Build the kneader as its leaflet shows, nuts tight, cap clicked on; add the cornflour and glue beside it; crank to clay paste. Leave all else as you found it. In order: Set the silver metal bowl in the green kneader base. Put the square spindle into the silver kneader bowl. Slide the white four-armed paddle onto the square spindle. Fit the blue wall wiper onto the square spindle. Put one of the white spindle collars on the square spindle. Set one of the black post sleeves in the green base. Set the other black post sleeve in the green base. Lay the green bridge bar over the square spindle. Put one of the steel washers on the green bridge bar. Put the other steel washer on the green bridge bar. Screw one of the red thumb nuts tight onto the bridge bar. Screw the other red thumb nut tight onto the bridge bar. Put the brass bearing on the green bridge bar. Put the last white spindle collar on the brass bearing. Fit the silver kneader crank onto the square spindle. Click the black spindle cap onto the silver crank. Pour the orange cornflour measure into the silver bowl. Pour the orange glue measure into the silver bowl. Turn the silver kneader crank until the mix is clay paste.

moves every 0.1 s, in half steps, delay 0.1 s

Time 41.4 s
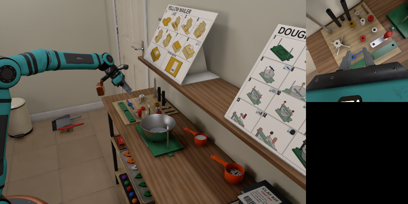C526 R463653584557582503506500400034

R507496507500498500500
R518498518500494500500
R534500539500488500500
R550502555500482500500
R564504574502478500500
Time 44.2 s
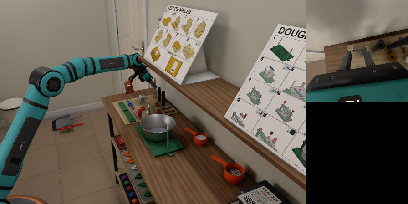C526 R500661621552582523541500409034

hold
hold
hold
R498496498500500498466
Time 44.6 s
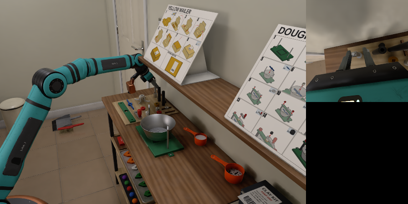C526 R501661622552582524541500409034

hold
hold
hold
R500496498
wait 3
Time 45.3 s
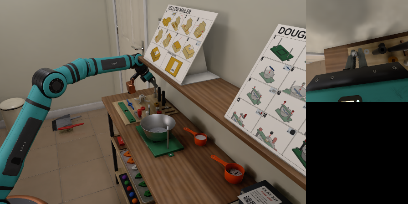C526 R501661622553582523541500409010

R498480498
R498462496
R491448493500502502500
R482442484
R460446464500508502500
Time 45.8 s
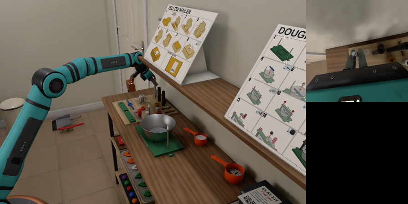C526 R501656622553582523540500409010

R438448444500512500500
R416444424500516498500
R403442413500518500500
R398442407500518500500
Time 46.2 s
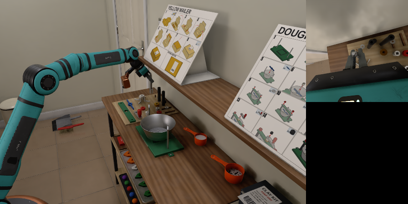C526 R491648613554582520534500406010

R398442403500520502500
R403444397500520500500
R413446390500522500500
R432452376500526500500
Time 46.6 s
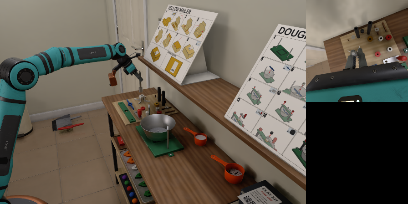C526 R475639597556582514524500403010

R456460364500530502500
R488470355500532502500
R514480352498534502500
R536488354498534500500
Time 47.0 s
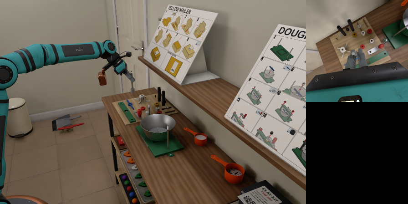C526 R469633575557582505508501400010

R548494355498534500500
R556496356500534500500
R556496356500534500500
R556496356500534500500
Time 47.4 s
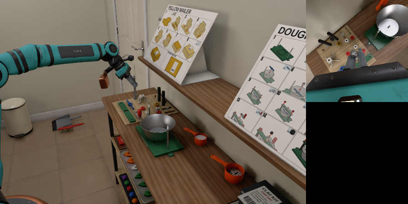C526 R477633552557582494489500401010

R558500358498534500500
R563508359498536500500
R565520363498540500500
R570536371500544498500
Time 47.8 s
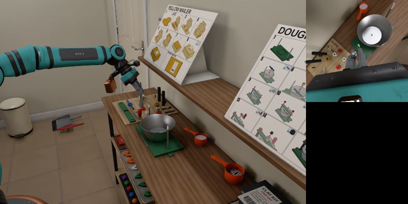C526 R487633529554582483470500405010

R573550380500546498500
R572562396500546500500
R566566415498542500500
R552556439498534500500
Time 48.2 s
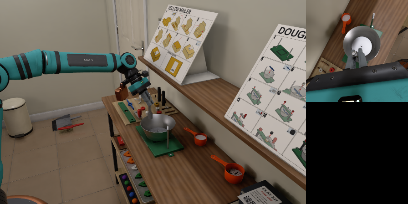C526 R499642510548582470447500415010

R538542458498526500500
R520522476
hold
hold
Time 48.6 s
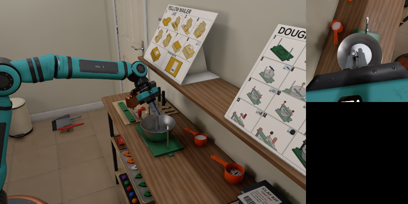C526 R505649504543582462435499424010

hold
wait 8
R498498500
R498502500500502498500
R498506502
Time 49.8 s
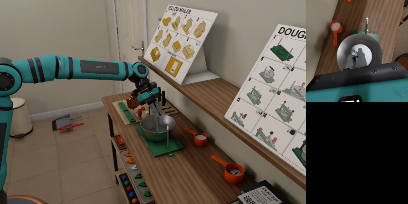C526 R505650504543582462435499424010

R498508500
R498510500
R498510498
R500510498
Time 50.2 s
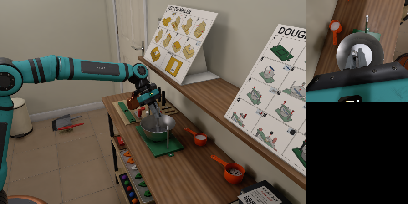C526 R505652504544581462435500424010

R500510498
hold
R498502498
hold
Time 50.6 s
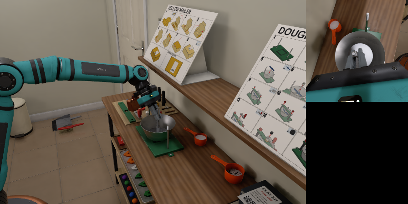C526 R505653504544582462435500424010

hold
hold
R500502498
R500508498
R500514498
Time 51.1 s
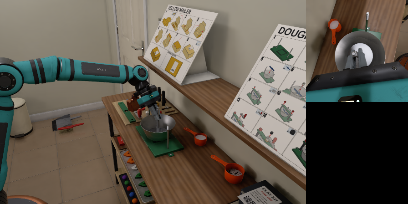C526 R505654504544582462435500424010

R498514498
hold
R498502498
hold
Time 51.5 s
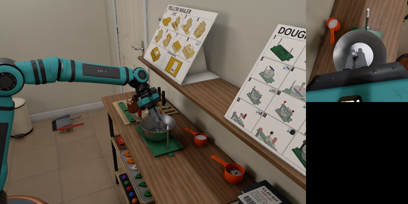C526 R505656504544581462435500424010

R498498498500498500500
hold
hold
hold
R500498498500500500524
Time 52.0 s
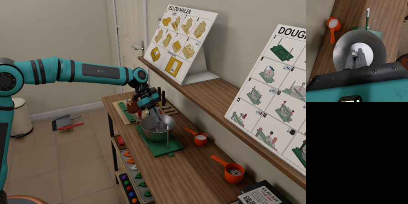C526 R505656504544581462435500424010

hold
hold
hold
R498498498
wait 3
R492484505
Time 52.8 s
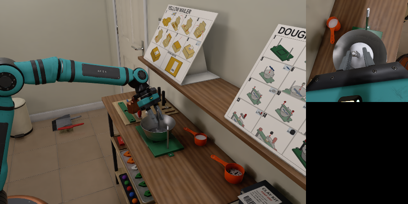C526 R505657504544581462435500424034

R483468514
R469446531502498502500
R461432550502492504512
R455432579505480508500
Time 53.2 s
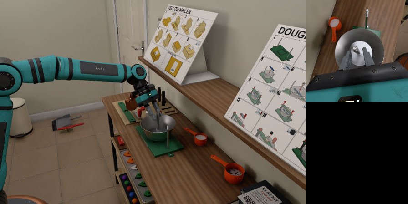C526 R501650508544582463436500423035

R454444603505468512500
R452466625509460509500
R451484637511456505500
R452500643512454497500
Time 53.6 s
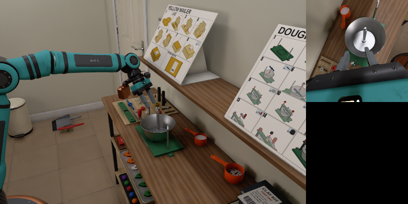C526 R493643527546585475453500412046

R454510643510452495500
R458520645507452493500
R464528644506452495500
R468534646502454498500
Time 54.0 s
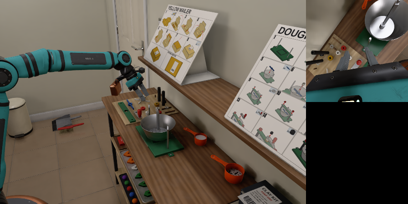C526 R486646551553585492477504403046

R470538644500454500500
R472540643498454502500
R472542643498454500500
R474542643498454500500
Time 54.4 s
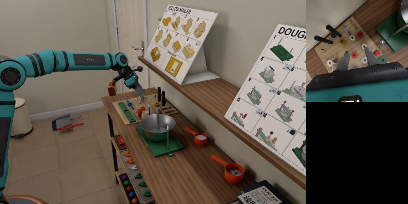C526 R481652575553585504503503400046

R474542641498456498500
R475538635498458496500
R478536621498462496500
R481528596500468496500
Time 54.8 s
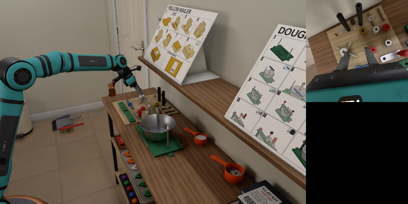C526 R477659597551584515527501404046

R487518568500478496500
R492508537
hold
R498500502500498500500
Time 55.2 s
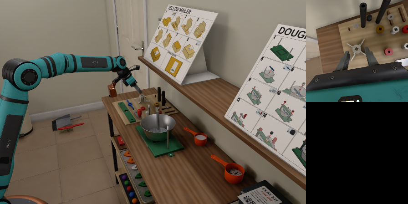C526 R475662606551584520536500407046

hold
hold
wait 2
R500508498
R500520500502498500500
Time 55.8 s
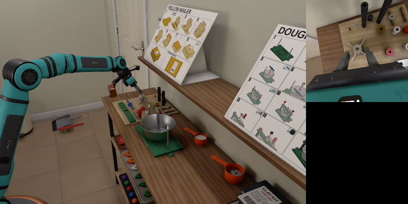C526 R475662606551584520536500407046

R506536503
R515542507
R517538506
R517528504
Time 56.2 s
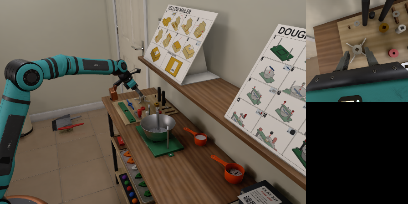C526 R477669608551584521537500407046

R508512501500500500500
hold
hold
hold
R500496498500500500460
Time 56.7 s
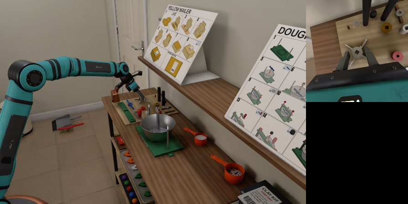C526 R478671608551584521537500407046

R500496498500500500460
R500496498500500500460
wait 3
R498484496
R497470490
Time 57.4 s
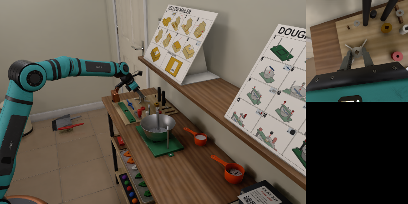C526 R478671608551584520537500407031

R497460470
R495456444
R493452412
R493446390500502500500
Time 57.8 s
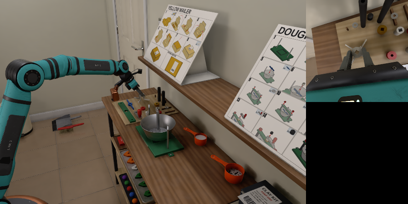C526 R478666603551584521537500407031

R494442374
R495440370500504500500
R499440369500506500500
R507438369
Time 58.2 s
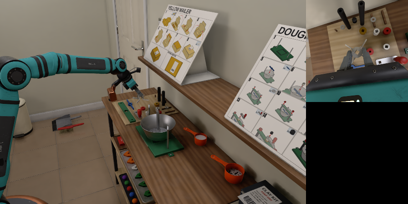C526 R477657583551584520536501407031

R515438370498508500500
R522438371498508500500
R530436372498510500500
R536436374500512500500
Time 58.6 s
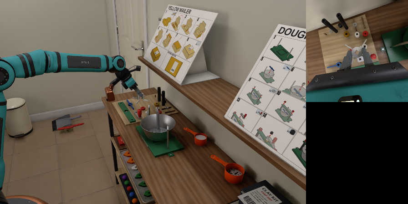C526 R480647562552584518533500406031

R542436375500514500500
R544436375500514500500
R548442375500514500500
R550446373500516500500
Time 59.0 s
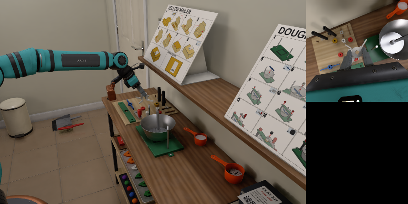C526 R488637542552584515526501403031

R552456370500518498500
R552466370500522498500
R550480375500522498500
R547490385500522500500
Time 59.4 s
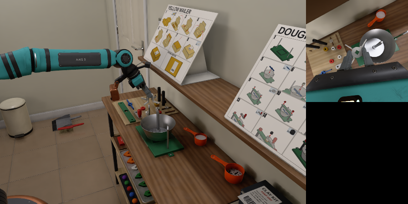C526 R497631521554584510516501401031

R539498408500518500500
R528500433498514500500
R516500460
hold
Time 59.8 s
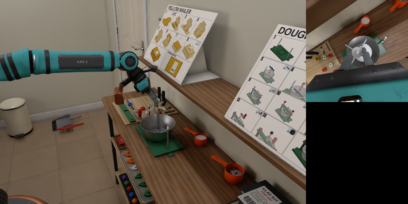C526 R503631507554584504506501400031

hold
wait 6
R496498500
hold
hold
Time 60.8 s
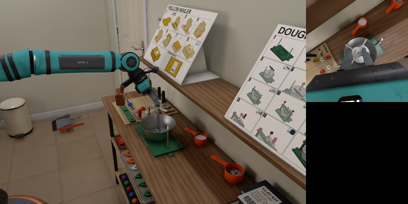C526 R504631505554584503506500400031

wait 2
R500500500
R498504500502500500500
R498508500
R498510498
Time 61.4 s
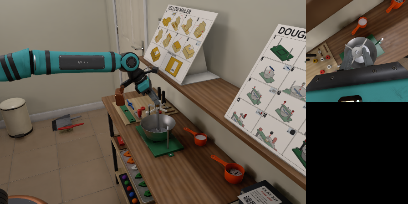C526 R504631506554584503506500400031

R498512498502500498500
R498512498
R498512498
R498512498
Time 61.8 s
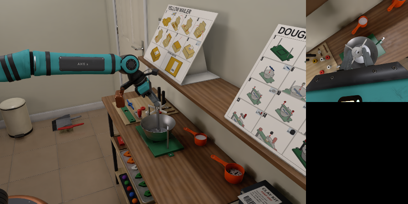C526 R504634506555583504506501400031

R498512498
R498512500
R496512500
R496512500
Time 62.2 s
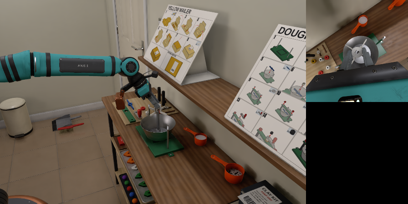C526 R504636506555583504506501400031

R498512498502500500500
R498512498
R498512498
R498512498
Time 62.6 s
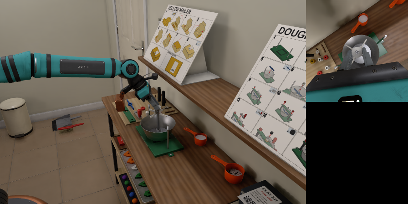C526 R503639506555583505506502400031

R498512498
R498512498
R498512498
R498512500
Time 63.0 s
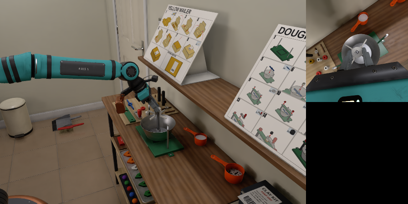C526 R503641506555583505506502400031

R498512500
hold
R500498500500500500500
hold
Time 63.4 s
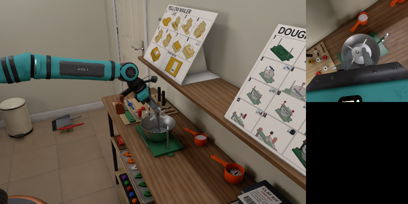C526 R503641506556583505506502400031

hold
hold
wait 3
R500498498500500502500
R500496498502500502500
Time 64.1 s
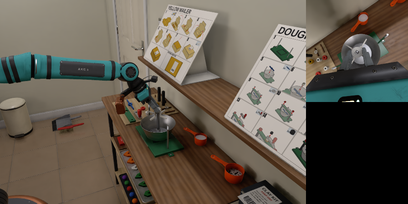C526 R503641506556583505506502400031

R502500498
R500504498
R500508498
R500512498
